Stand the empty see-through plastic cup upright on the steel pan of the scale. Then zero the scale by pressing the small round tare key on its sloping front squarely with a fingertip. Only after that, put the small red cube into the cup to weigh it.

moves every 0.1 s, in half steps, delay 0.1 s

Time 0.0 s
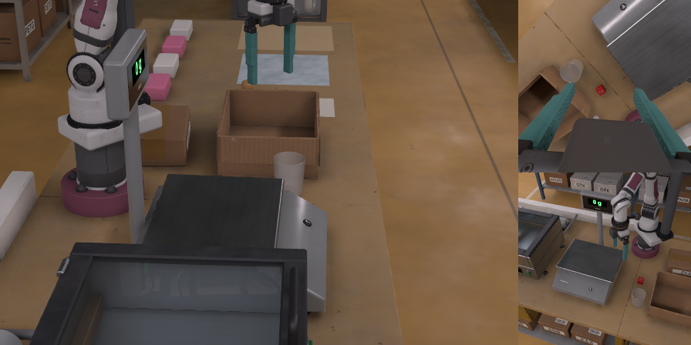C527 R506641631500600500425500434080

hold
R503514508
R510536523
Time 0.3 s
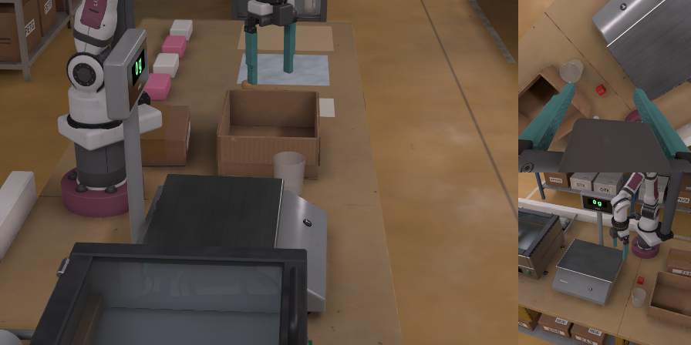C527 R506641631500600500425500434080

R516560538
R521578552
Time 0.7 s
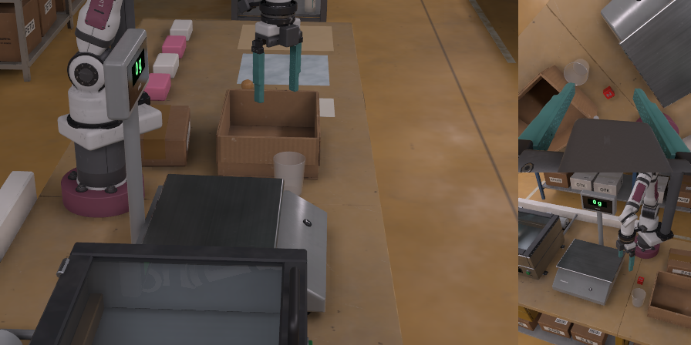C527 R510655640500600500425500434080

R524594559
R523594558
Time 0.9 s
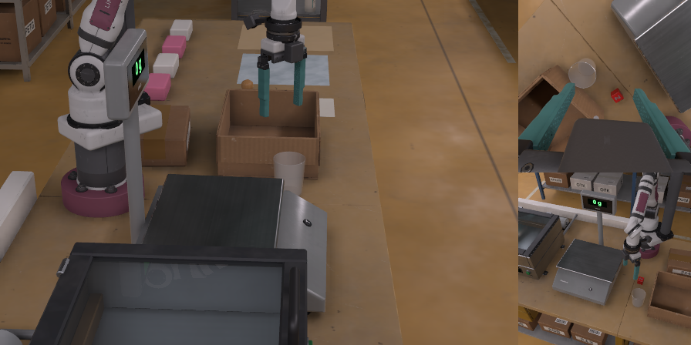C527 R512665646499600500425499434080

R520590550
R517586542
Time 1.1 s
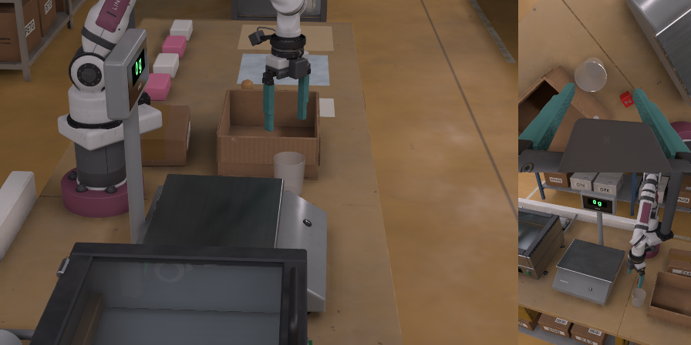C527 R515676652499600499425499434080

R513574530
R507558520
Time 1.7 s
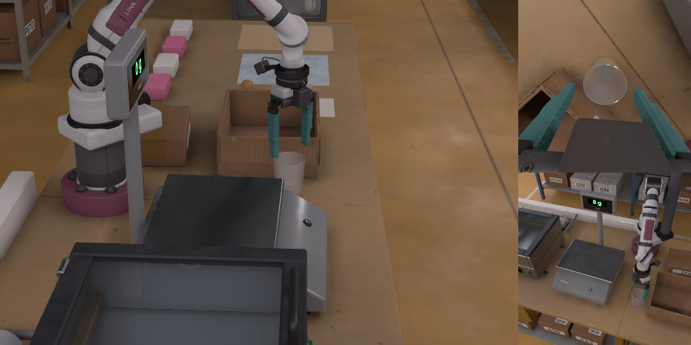C527 R517691658500600500425500434080

R500518500
R500534500
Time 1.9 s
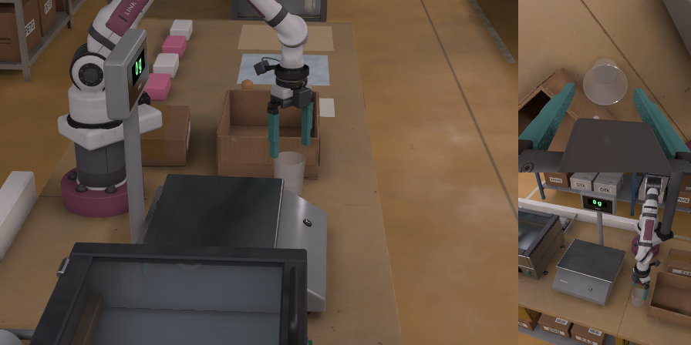C527 R517692658500600500425500434080

R500544500
R498546501
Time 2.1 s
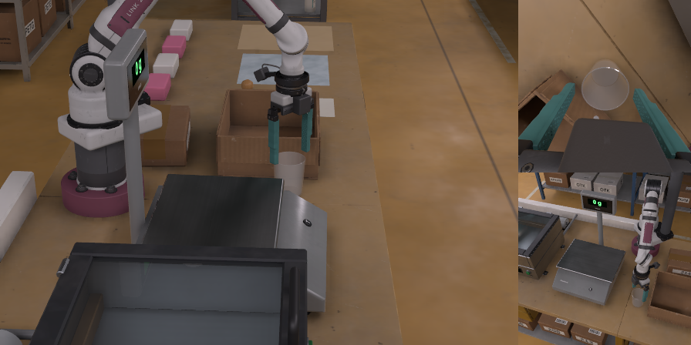C527 R517696658500600500425500434080

R498538501
R500528500
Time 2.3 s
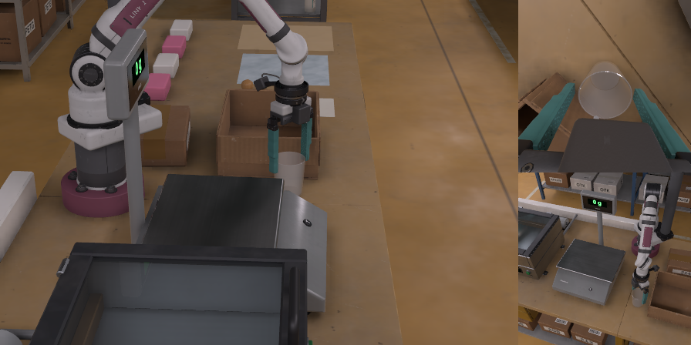C527 R517701658500600500425500434080

R499514498
hold
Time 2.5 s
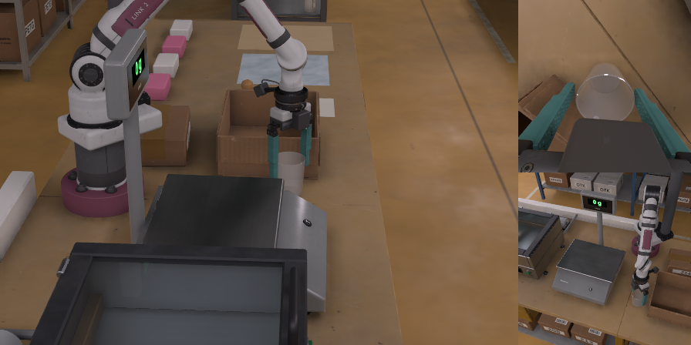C527 R517704658500600500425500434080

R500500500
hold
R500500500500500500497
hold
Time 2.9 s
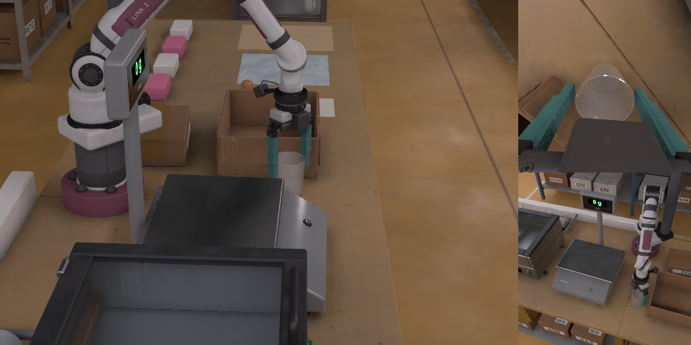C527 R517704658500600500425500434080

hold
R500500500500500500497
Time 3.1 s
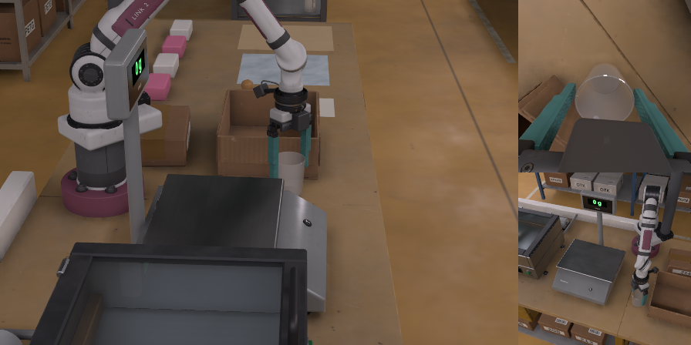C527 R517704658500600500425500434077

hold
R500500500500500500497
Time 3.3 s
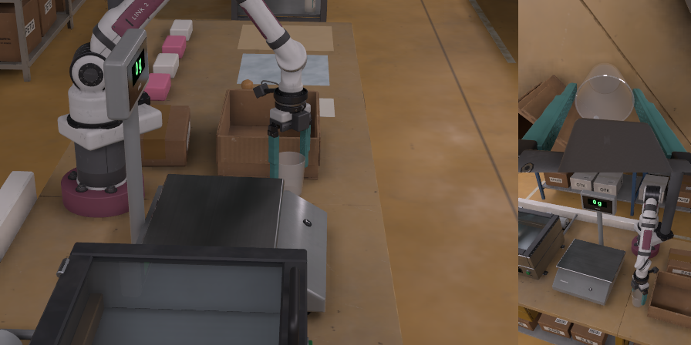C527 R517704658500600500425500434075

hold
R500500500500500500497
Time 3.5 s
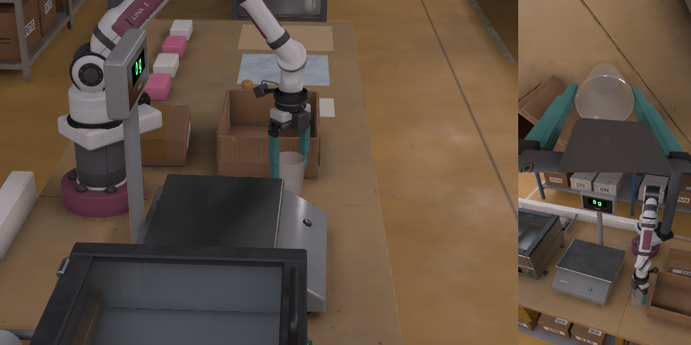C527 R517704658500600500425500434072

hold
R500500500500500500497
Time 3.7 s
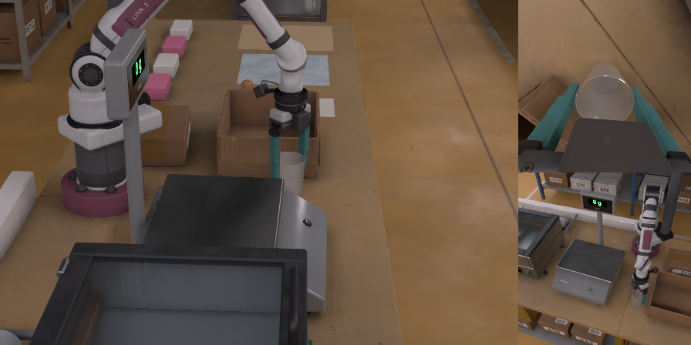C527 R517704658500600500425500434069

hold
R500500500500500500497
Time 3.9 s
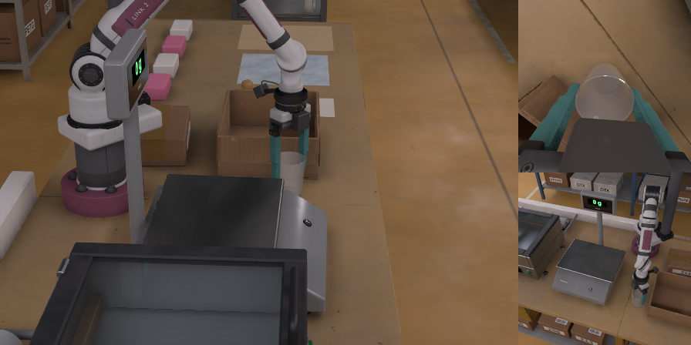C527 R517704658500600500425500434066

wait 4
R500474500
R499446498
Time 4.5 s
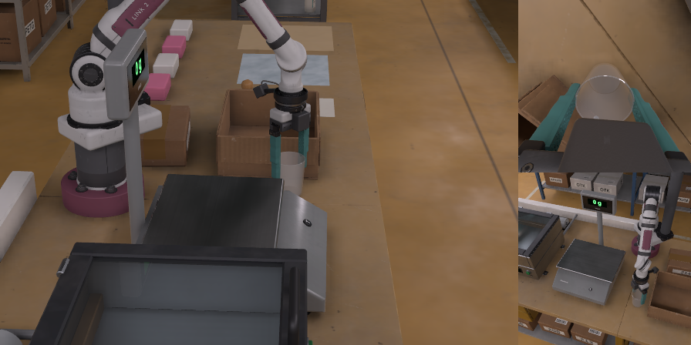C527 R517703658500600500425500434066

R496422488
R490408477
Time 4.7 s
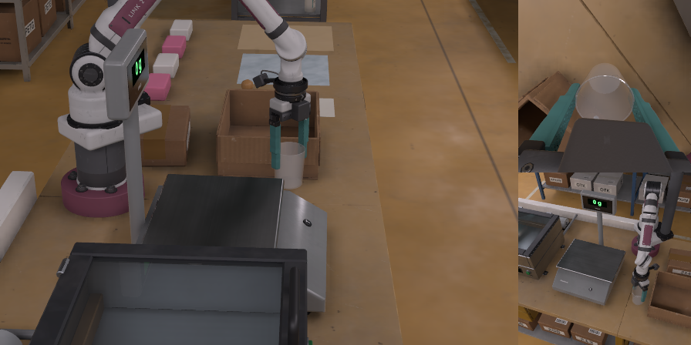C527 R516696657500600500425500434066

R482410459
R475420439
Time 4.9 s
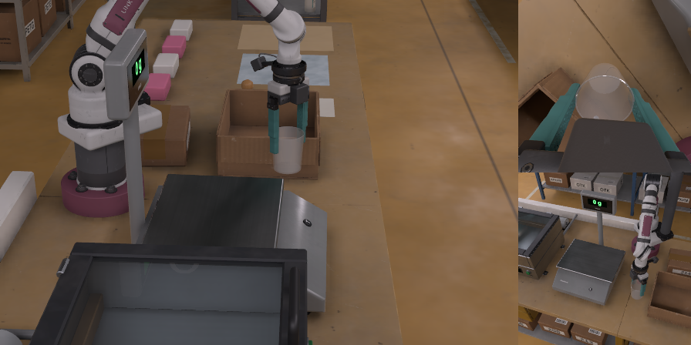C527 R515686654501600500425501434066

R468438424
R462452411
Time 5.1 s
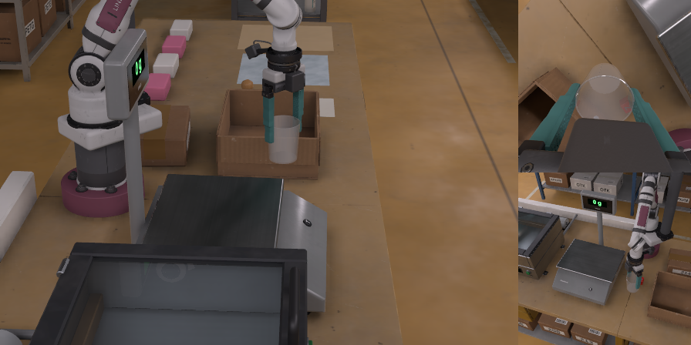C527 R512677647501600501425501434066

R461462407
R458466404
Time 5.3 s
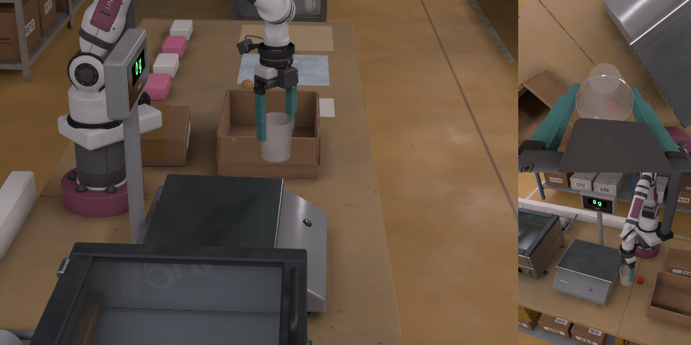C527 R508673637501600501425502434066

R458468404
R458470404497500502500
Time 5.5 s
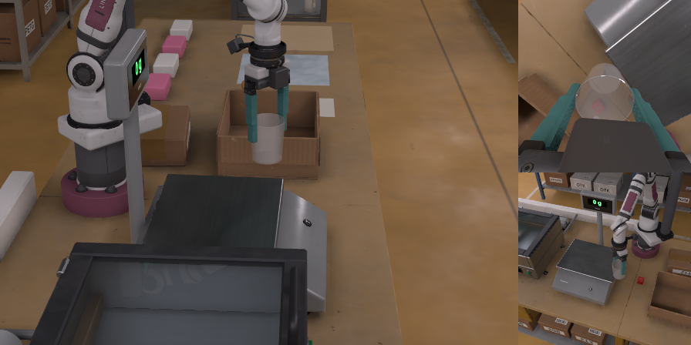C527 R503669627501600501425502434066

R459476401
R458482399
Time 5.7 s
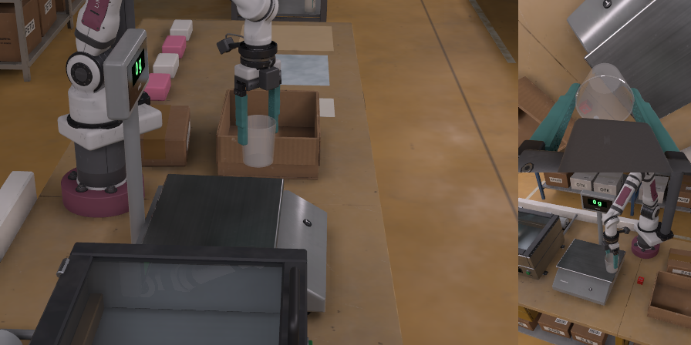C527 R499666617501600501425501434066

R456494401
R458508404
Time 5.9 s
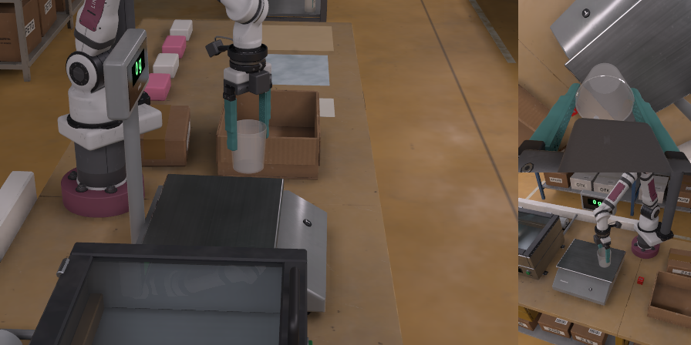C527 R494664607501600501425501434066

R463524413
R469534425
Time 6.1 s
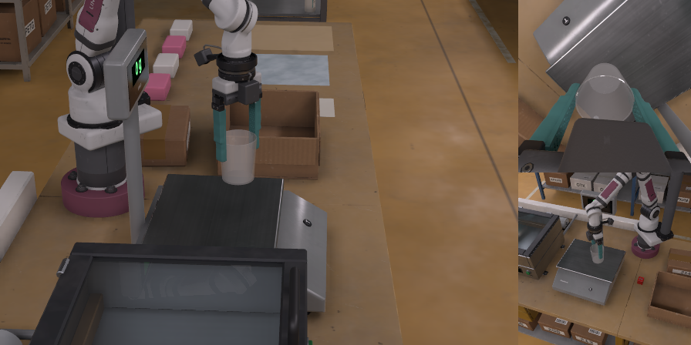C527 R490666597501600501425501434066

R478542447
R485546466
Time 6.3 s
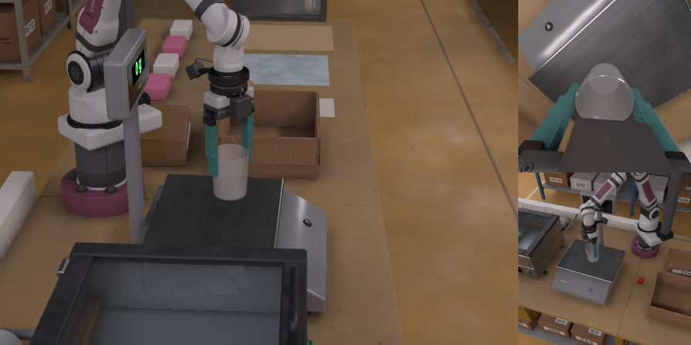C527 R487670590500600501425501434066

R493540480
R498528491
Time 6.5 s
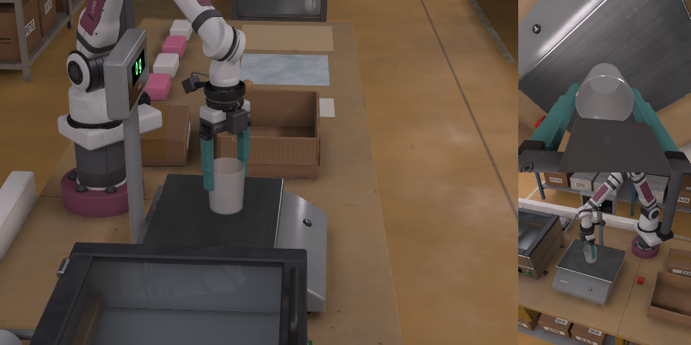C527 R485675587500600501425501434066

R499516498
hold
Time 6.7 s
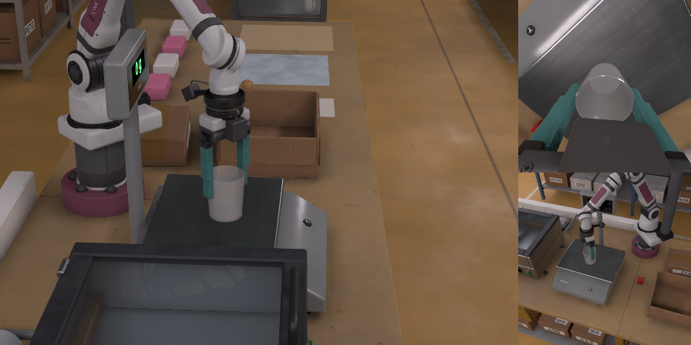C527 R485677586500600500425500434066

R500500500
hold
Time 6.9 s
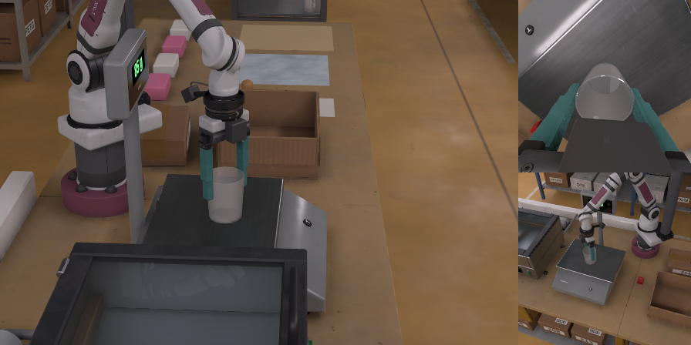C527 R485677586500600500425500434066

R500500500500500500514
hold
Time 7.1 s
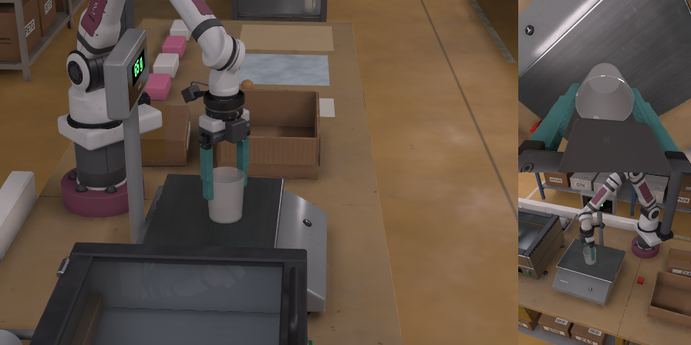C527 R485677586500600500425500434066

hold
hold
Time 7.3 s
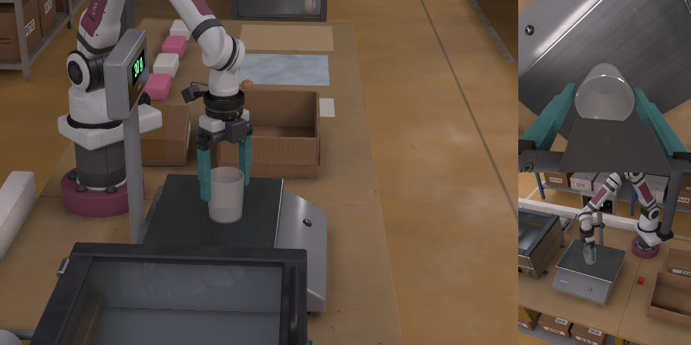C527 R485678586500600500425500434080

R500496500
R500478500
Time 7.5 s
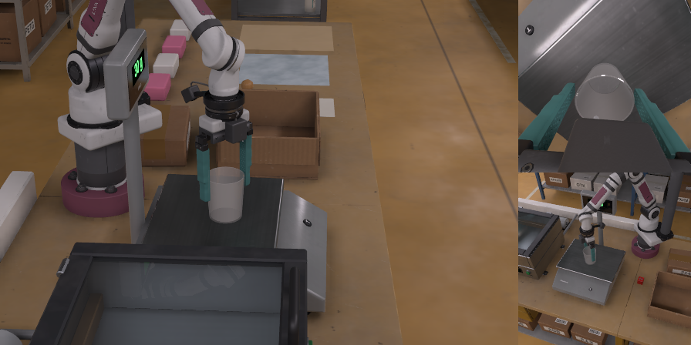C527 R485677586500600500425500434080

R500456500
R500444500
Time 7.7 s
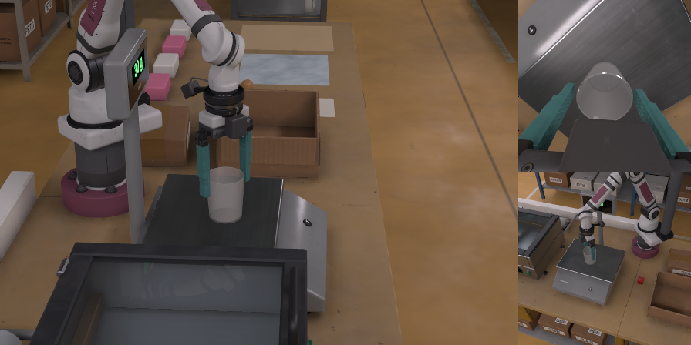C527 R485674586500600500425500434080

R502444499
R500464500
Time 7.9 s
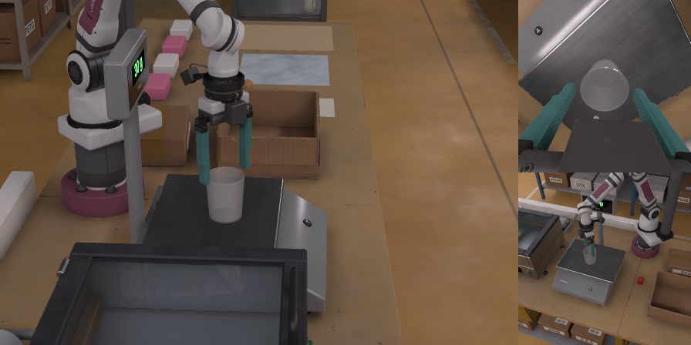C527 R485668586500600500425500434080

R500486500
hold
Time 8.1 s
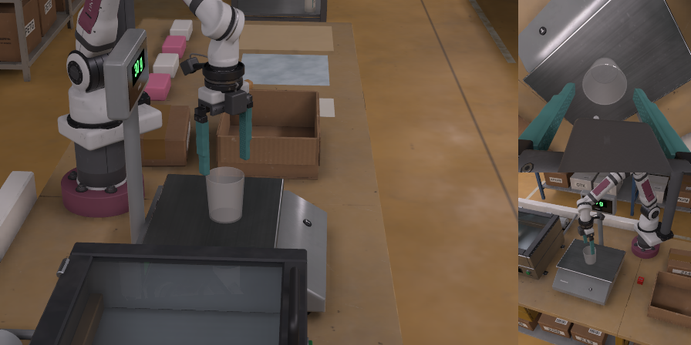C527 R485665586500600500425500434080

hold
R524502505501498504460
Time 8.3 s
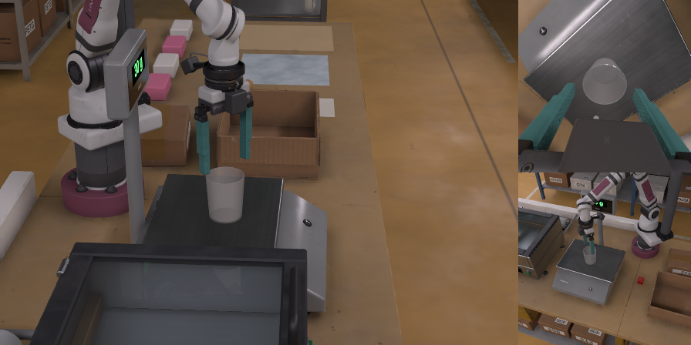C527 R485665586500600500425500434080

R551500512500496507460
R576500518502492513460
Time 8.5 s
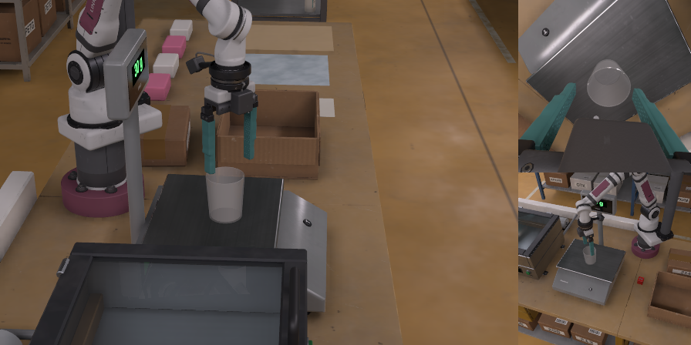C527 R489665587498600500426499433070

R591504522503488518460
R598516522503484520460
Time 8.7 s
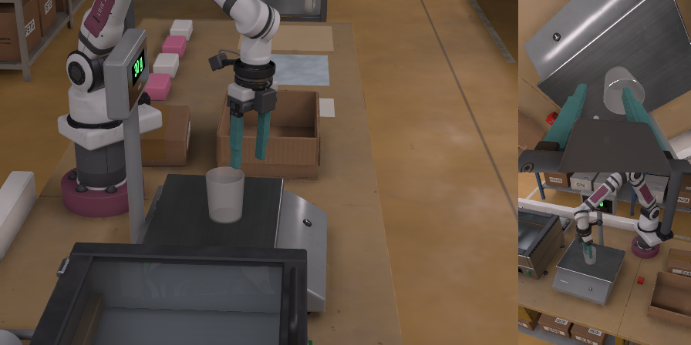C527 R498664589492600501428495431042

R598528522504484522466
R592542519505484524500
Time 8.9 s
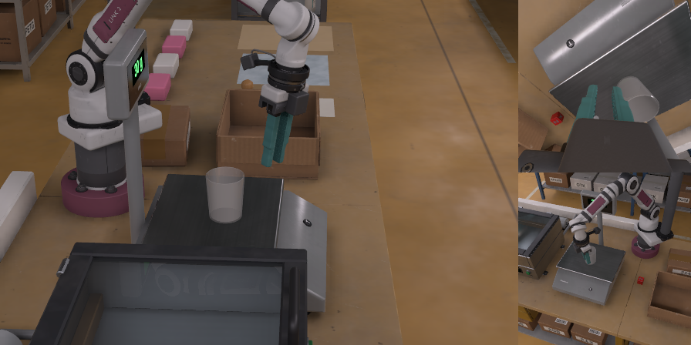C527 R508666591483599501433490426013

R584554520504484522500
R569566519504484519500
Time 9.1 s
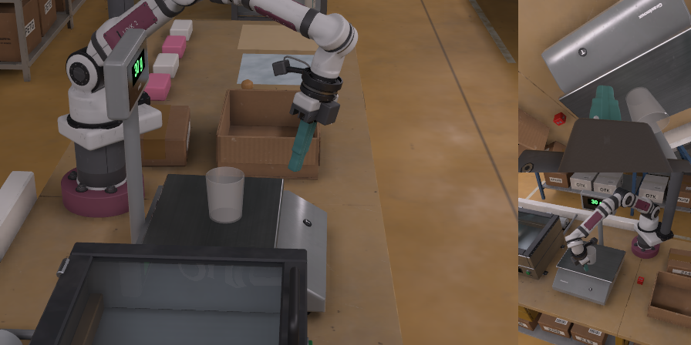C527 R518671593473596502439485422000

R555574514503486518500
R534580512502490513500
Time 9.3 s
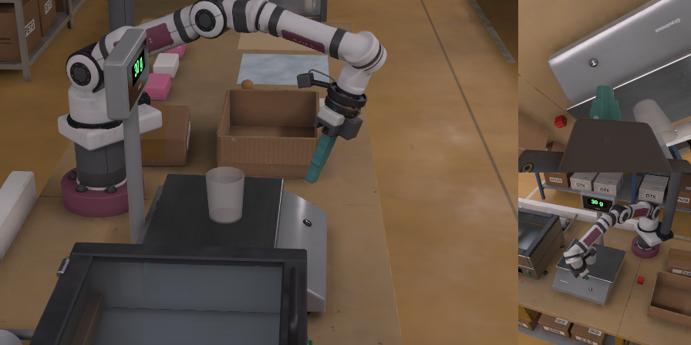C527 R524678595466594502445482419000

R513586510502494509500
R496576505501496504500
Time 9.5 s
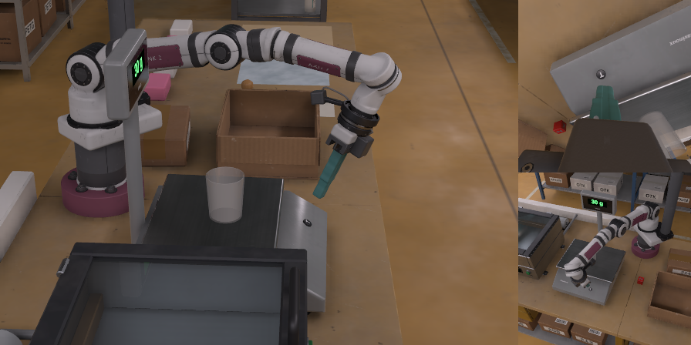C527 R527687597461592502448480417000

R484558502
R483538500
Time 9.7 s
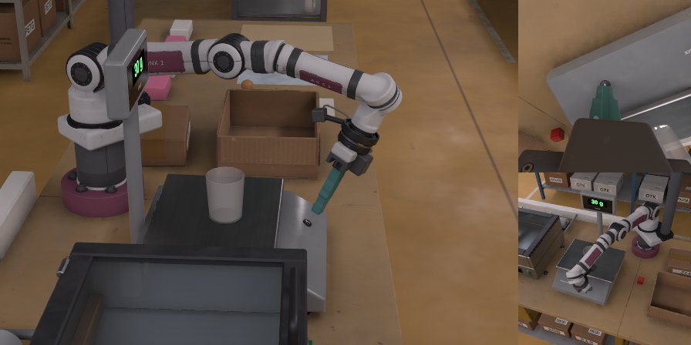C527 R526695597460591501450479416000

R488522501
R491514502
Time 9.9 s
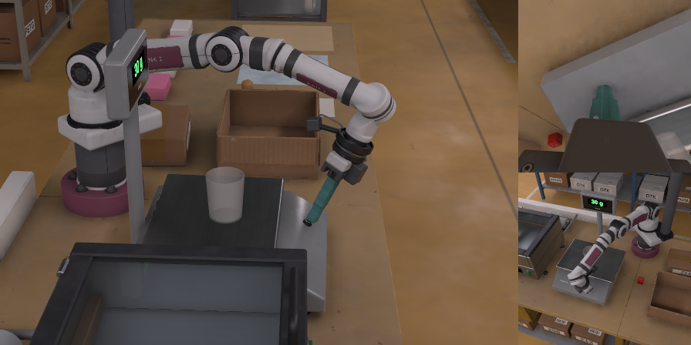C527 R524699597460592501449479416000

R493510500
R496506501
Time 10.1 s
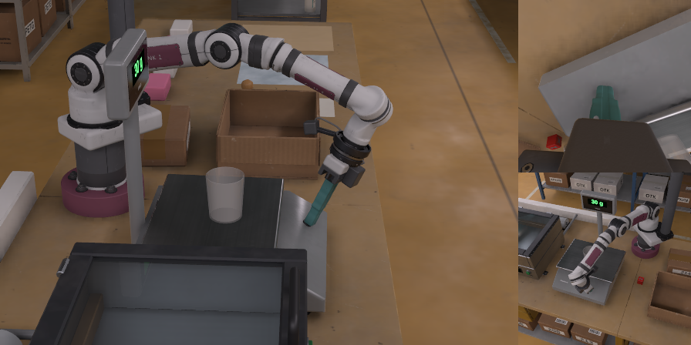C527 R523700597460592501449479416000

hold
R500498500
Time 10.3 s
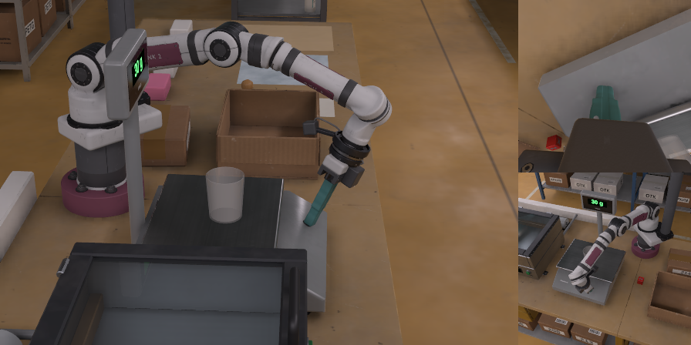C527 R523700597461592501449479416000

R506488498
R513476498
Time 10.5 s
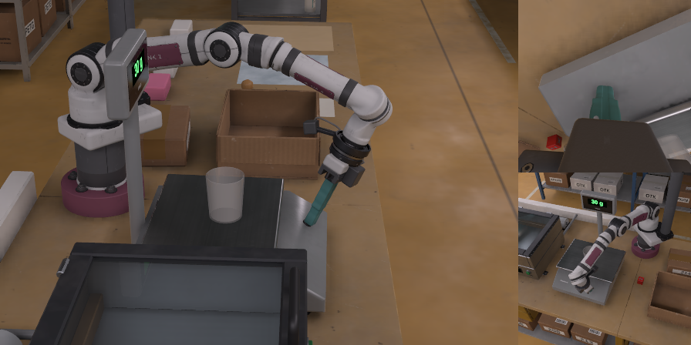C527 R524699597460592501449479416000

R523464498
R519470498
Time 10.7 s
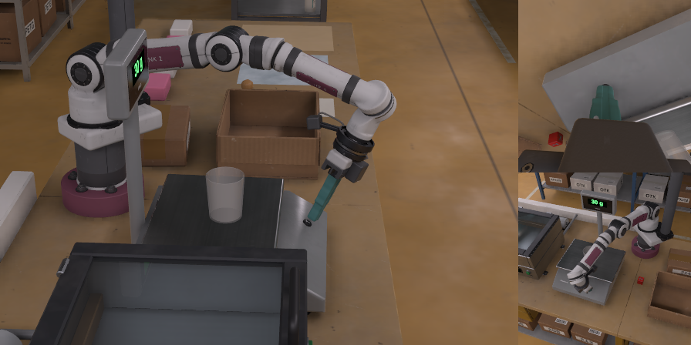C527 R526696597460592501449479416000

R507486500
hold
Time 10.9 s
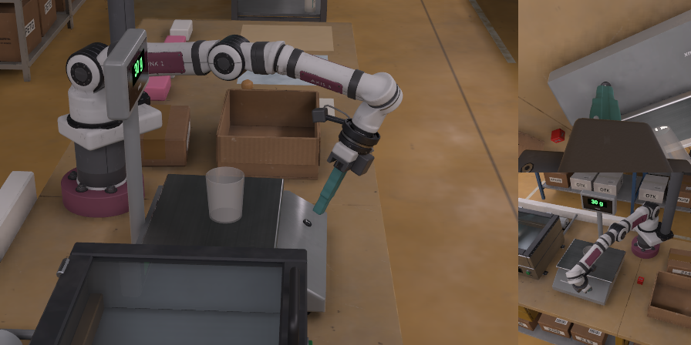C527 R527693597460592501449479416000

hold
R500498503500500500540
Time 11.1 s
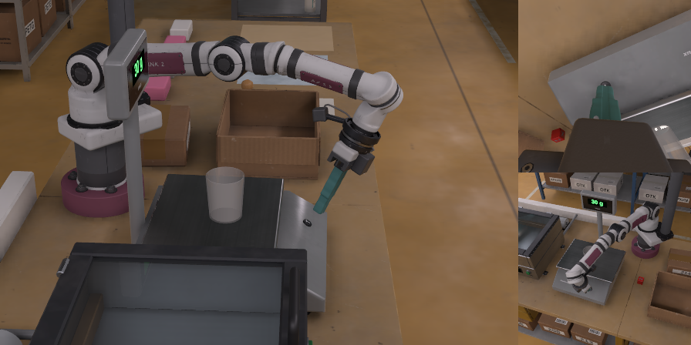C527 R527693597460592501449479416000

R493488518500500500540
R485476536500500500540
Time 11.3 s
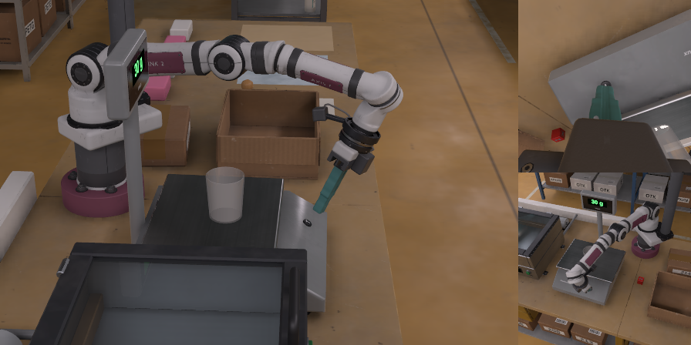C527 R527693598460592501449479416006

R469468558500500500539
R452468576
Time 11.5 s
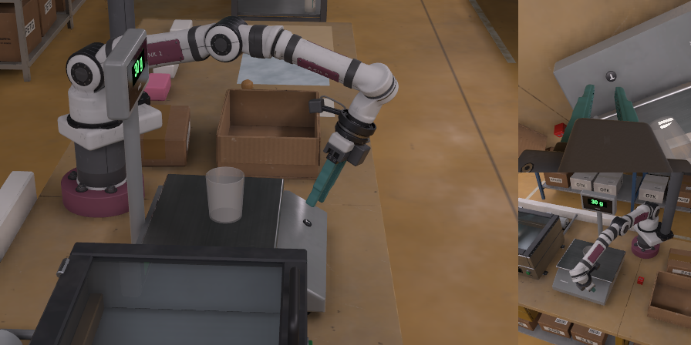C527 R525690602460592501449479416035

R442472583502498499500
R440474584502496496500
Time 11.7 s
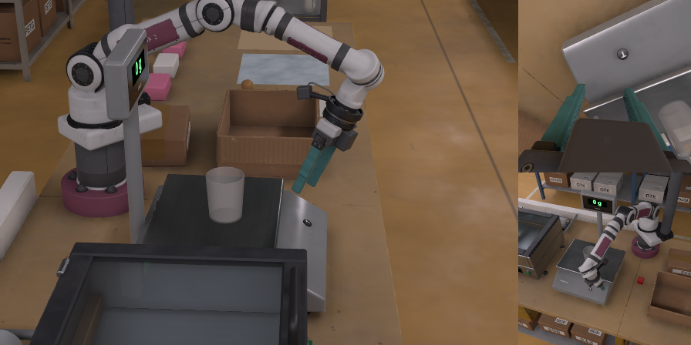C527 R519687611461592501450479416052

R443480585504490492500
R443488585505482486500
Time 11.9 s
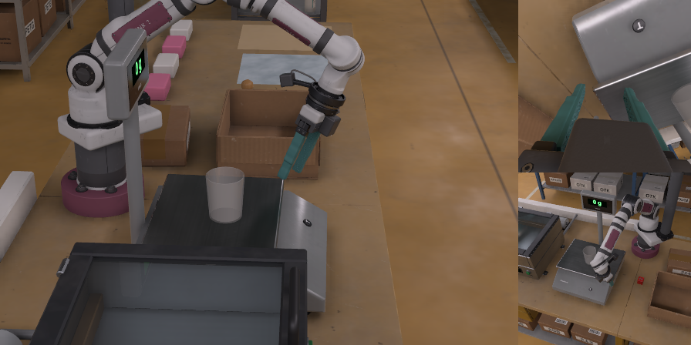C527 R513684620463593500451481415052

R444496579506478481500
R443504575506476478500
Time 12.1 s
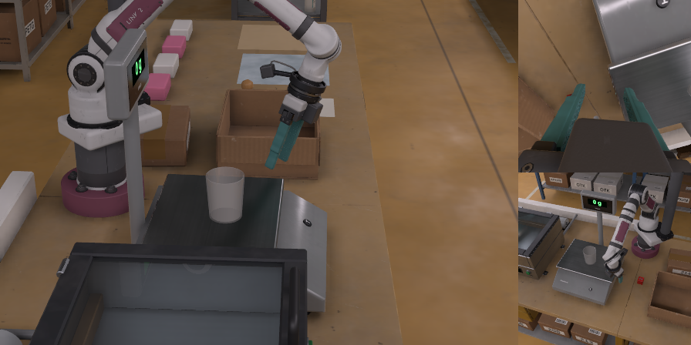C527 R507683629470595499457485411052

R445514571506474478500
R446524568506474478500
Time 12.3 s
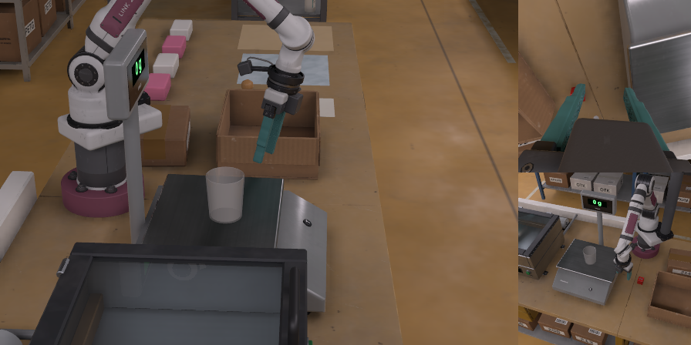C527 R501684637478598498464490407052

R443534565508474477500
R445544561507476480500
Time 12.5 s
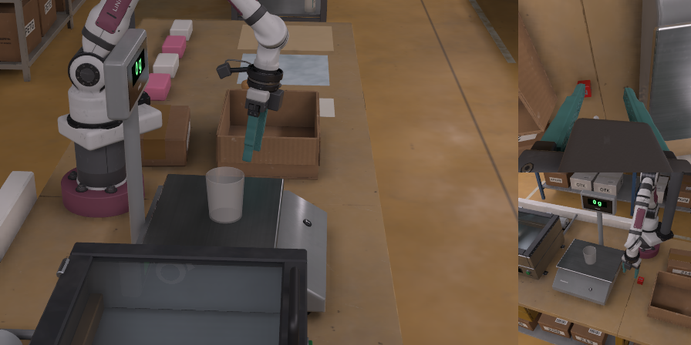C527 R495688644487599498472494404052

R452550553505480484500
R461554541505484486500
